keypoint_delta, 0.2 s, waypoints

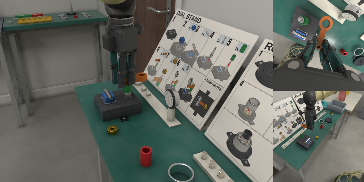R -39 310 650, 1 100 0, 56 -1 -83, 19. Camera 460, 0 48 88, 100 1 0

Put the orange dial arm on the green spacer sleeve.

R465488540506499496489499509
